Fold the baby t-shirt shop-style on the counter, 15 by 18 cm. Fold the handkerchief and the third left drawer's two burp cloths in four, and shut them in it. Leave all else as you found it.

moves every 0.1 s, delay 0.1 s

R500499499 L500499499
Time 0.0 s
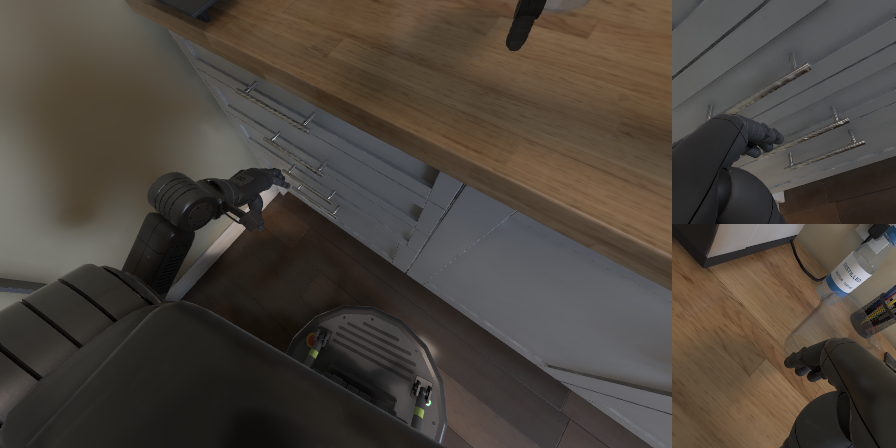C567 R538539322500600500543500590096t515488623i521606624m504606625r487607622l472604602e591514258 L443625316500600500457500410096t515512623i521394624m504394625r487393622l472396602e387604237 E526552

E497490
E489464
E480431
E471402
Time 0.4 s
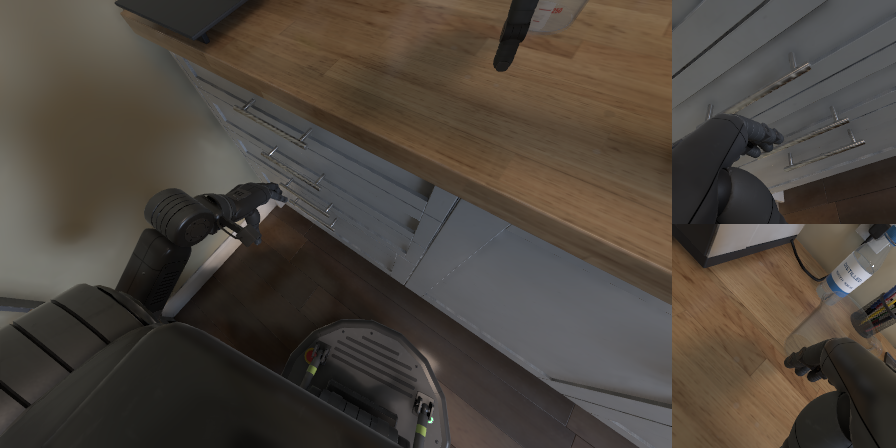C561 R534541321500600500539500592096t515488623i521606624m504606625r487607622l472604602e590515259 L440627312500600500461500408096t515512623i521394624m504394625r487393622l472396602e386606231 E524545

E467388
E468393
E476418
hold
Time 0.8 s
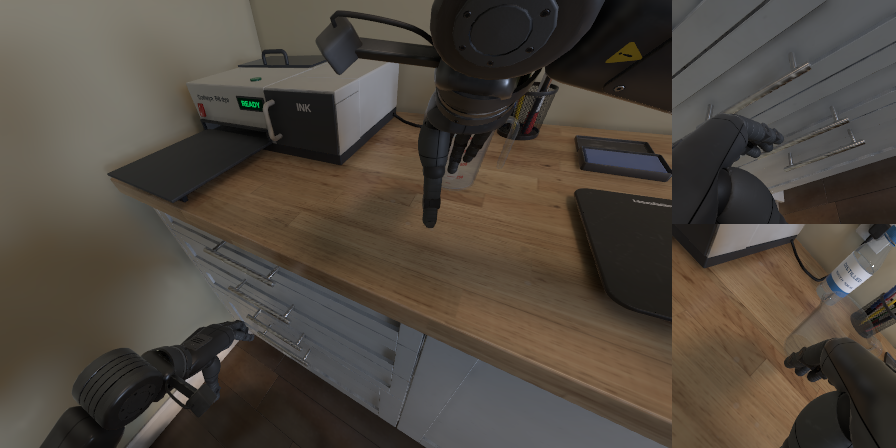C536 R521549319500600500527500596096t515488623i521606624m504606625r487607622l472604602e584524265 L429635298500600500473500404096t515512623i521394624m504394625r487393622l472396602e386614211 E516519

hold
hold
hold
hold
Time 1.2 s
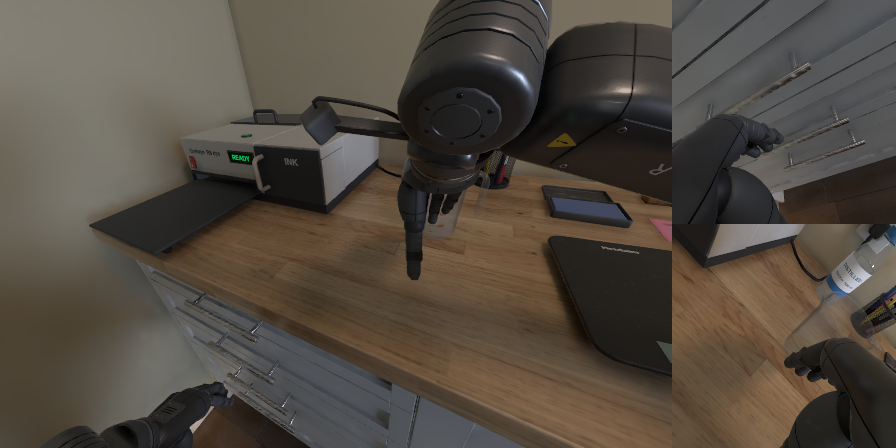C532 R519550319500600500525500597096t515488623i521606624m504606625r487607622l472604602e584525266 L428637296500600500475500403096t515512623i521394624m504394625r487393622l472396602e387615208 E515515

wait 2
E495499
E478498
E450495
E417492
E387489
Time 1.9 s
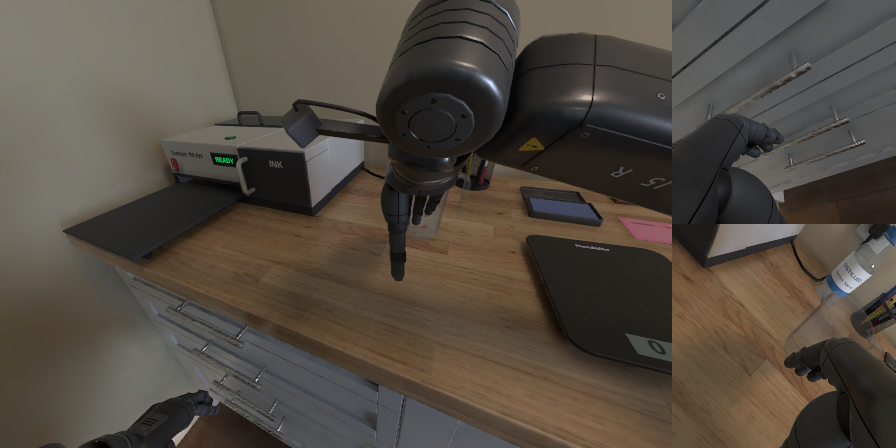C532 R512551320500600500518500598096t515488623i521606624m504606625r487607622l472604602e580525273 L422637291500600500482500402096t515512623i521394624m504394625r487393622l472396602e388615200 E510515

E365487
E351486
R502499499 E349486
E357487
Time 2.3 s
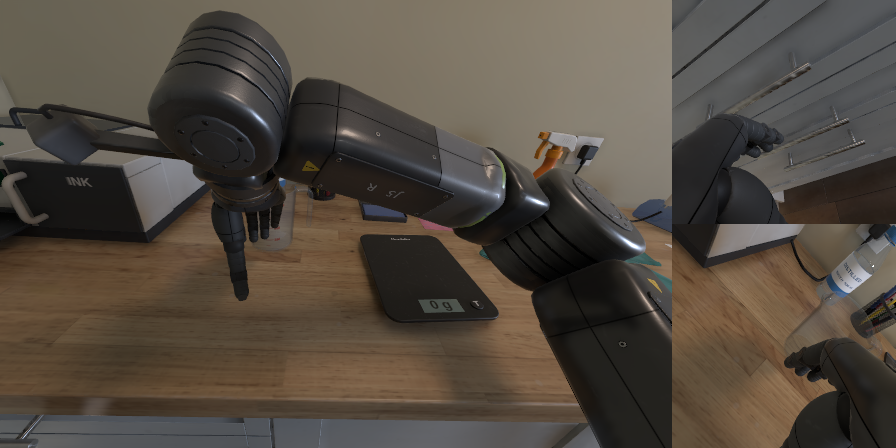C527 R456553312500600500459500591096t515488623i521606624m504606625r487607622l472604602e539528312 L399639237500600500541500409096t515512623i521394624m504394625r487393622l472396602e422618143 E475511

E375489
E402491
E436494
hold
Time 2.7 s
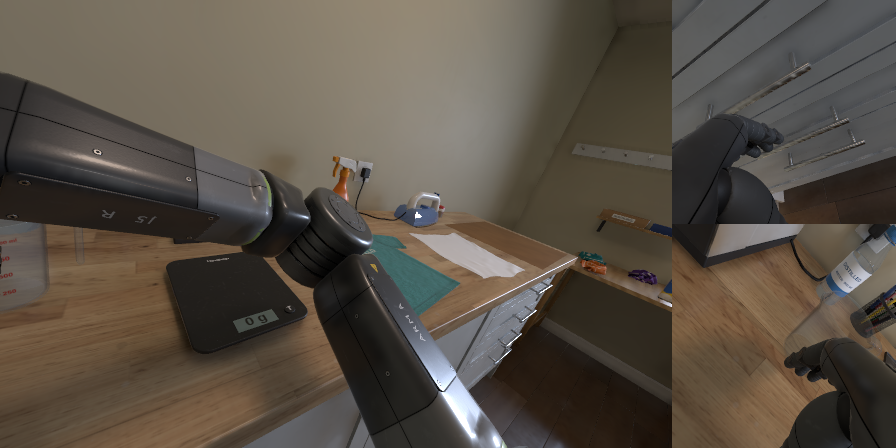C518 R420557281500600500419500559096t515488623i521606624m504606625r487607622l472604602e492532322 L408643187500600500581500441096t515512623i521394624m504394625r487393622l472396602e475622117 E444508

hold
hold
hold
hold
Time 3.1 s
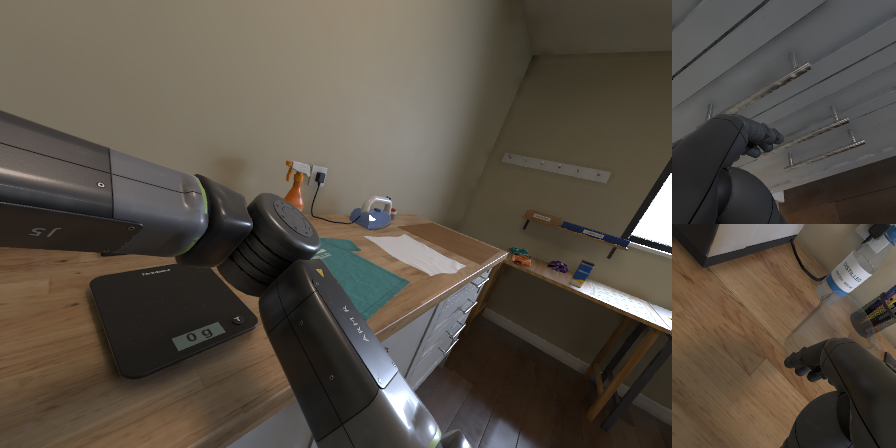C516 R416558274500600500415500552096t515488623i521606624m504606625r487607622l472604602e485532321 L411644180500600500585500448096t515512623i521394624m504394625r487393622l472396602e484622115 E440508

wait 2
R501497500 L501497501
R502492500e502493498 L501493501e499495499
R503487499500500501500e505487497 L501488500500500501500e499489497
R503482499e507481496 L501483500e499483497
R503480500e508478495 L501480500e499480498
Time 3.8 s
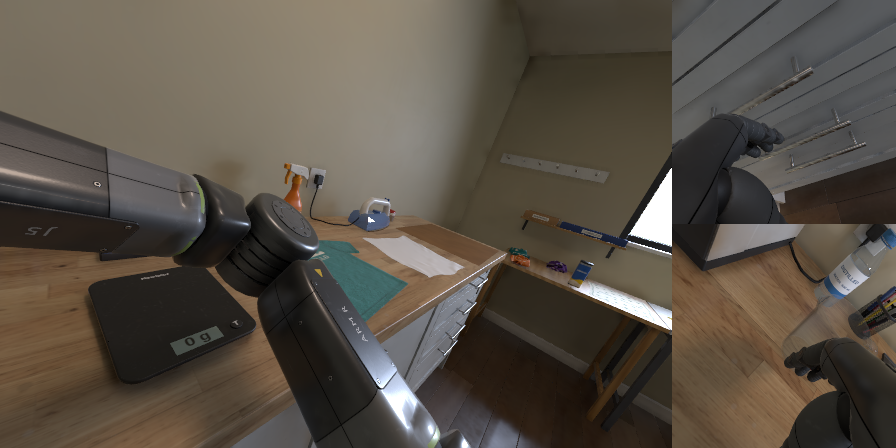C516 R414557275500600500414500552096t515488623i521606624m504606625r487607622l472604602e485531321 L409644181499600500585501448096t515512623i521394624m504394625r487393622l472396602e482622116 E440508

R502475501e509473494 L500475501e499476498
R502473500e510471493 L501472500e498474498
R501470500500500501500e509469492 L501470500500500500500e497473497
R501470500e509470492 L501470500e497474497
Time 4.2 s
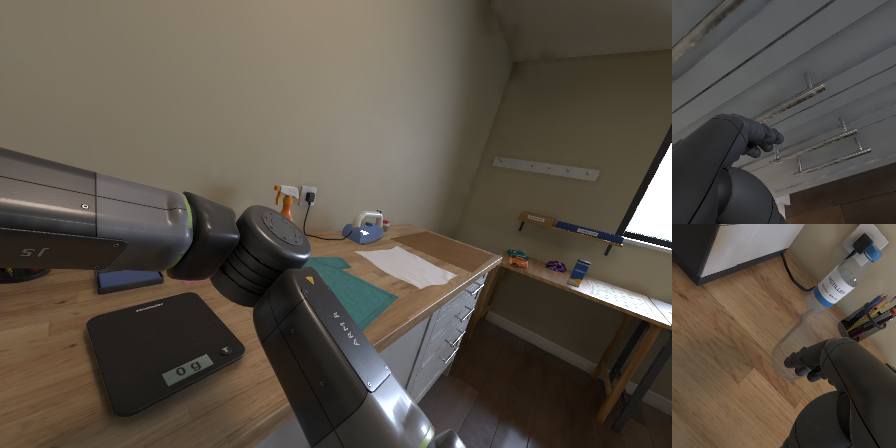C514 R407559279499600500414500551096t515488623i521606624m504606625r487607622l472604602e480532323 L402646185499600500586501449096t515512623i521394624m504394625r487393622l472396602e473624119 E440508

R501472501e508471493 L501472500e498475498
R502475501e508473494 L501474501e499476498
R502477501e507474494 L501476501e500477499
R501477501500500500500e506475494 L501476501e500477499
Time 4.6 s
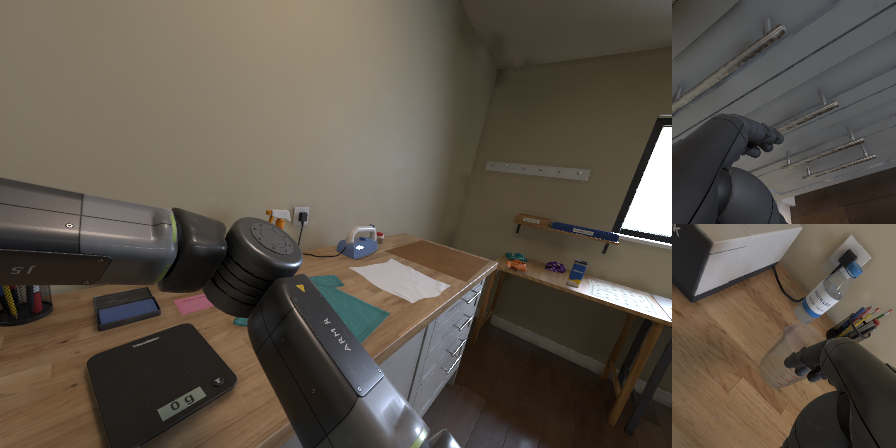C512 R399561283499600500414499551096t515488623i521606624m504606625r487607622l472604602e476532325 L395648189499600500586501449096t515512623i521394624m504394625r487393622l472396602e466626123 E440508

R501475501e506475493 L501475500e500477499
R501477501e505475494 L501476500e501477499
R501477501e505475494 L500476500e501476499
R500477501e505475494 L500476501e500475499
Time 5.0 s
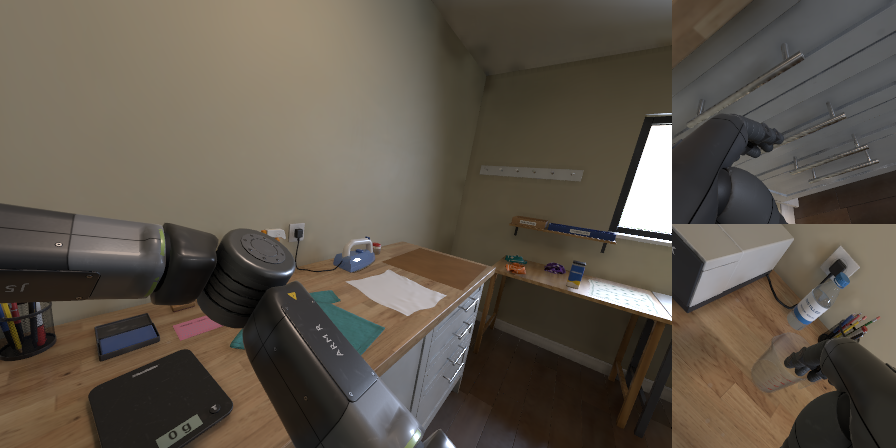C511 R393562286499600500414499550096t515488623i521606624m504606625r487607622l472604602e472533326 L389649192499600500586501449096t515512623i521394624m504394625r487393622l472396602e460628126 E440508

R500476501e505474494 L501475501e500475498
R501477501e504475495 L501477500e501476499
R501477501500500500500e504476495 L501477500e501477499
R500477501e503476495 L501477501e500477499
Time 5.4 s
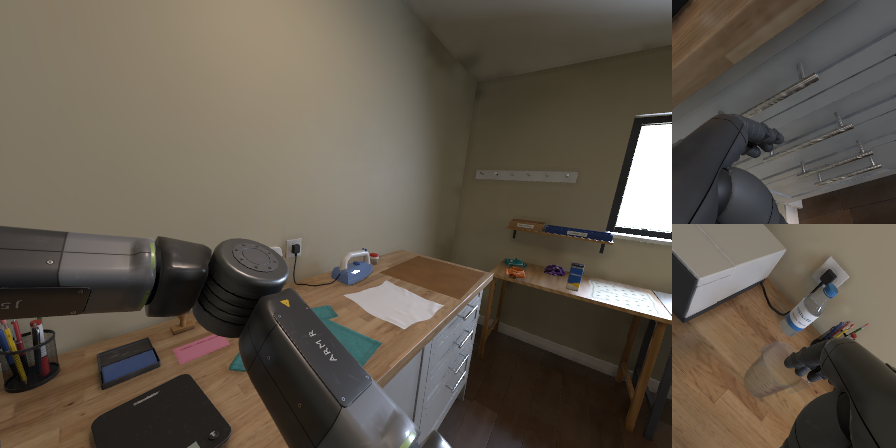C510 R388564289499600500414499550096t515488623i521606624m504606625r487607622l472604602e469534327 L384651195499600500586501450096t515512623i521394624m504394625r487393622l472396602e456629129 E440508

R500477501e503476495 L500476501e499476499
R501477501e503476496 L500476500e499476499
R501478501e503477496 L501477500e500477499
R501480501e502479497 L501480501e501478499
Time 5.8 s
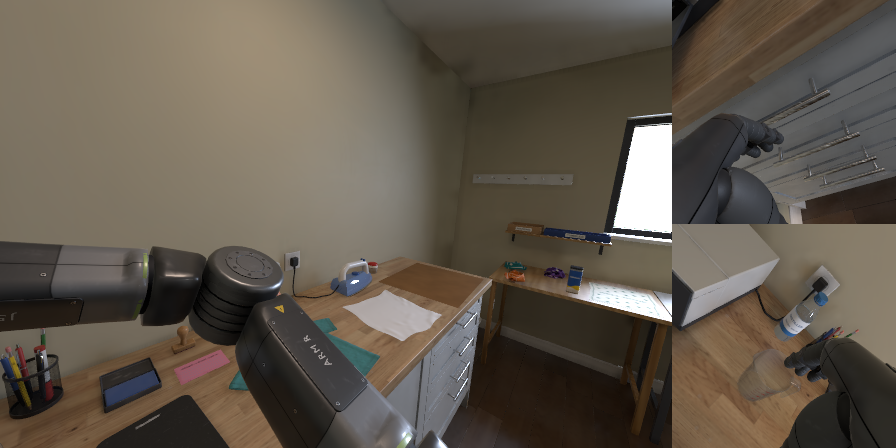C509 R384565291499600501414499550096t515488623i521606624m504606625r487607622l472604602e466534327 L381651197499600500586501450096t515512623i521394624m504394625r487393622l472396602e452629130 E440508

R500479501e501479497 L501479501e500478499
R500478501e501478497 L501478501e499478499
R500479501e501478497 L501478501e499478499
R501481501499500499500e501479498 L501480500e500478499
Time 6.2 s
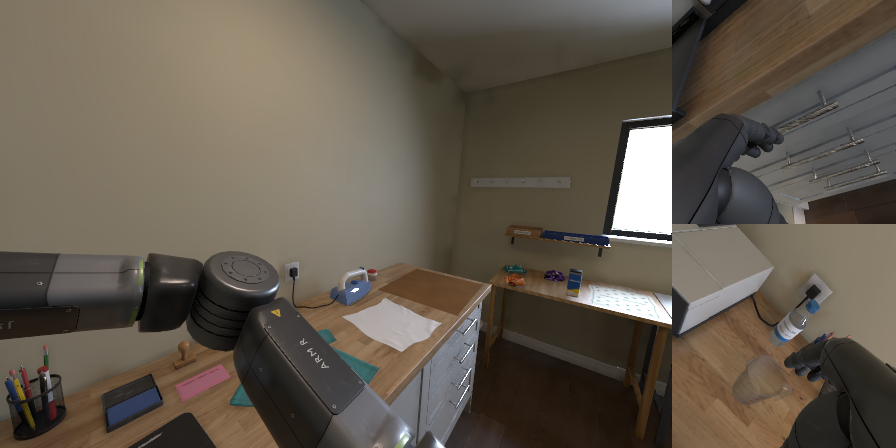C508 R382565292499600501414499550096t515488623i521606624m504606625r487607622l472604602e465534327 L379652198499600500586501450096t515512623i521394624m504394625r487393622l472396602e449629131 E440508

R501481502e501480498 L501479500e500478499
R501480502e501479499 L501479501e499478499
R501481501e500480499 L501481501500500499500e499478499
R501485501e500482500 L500485501e502479499
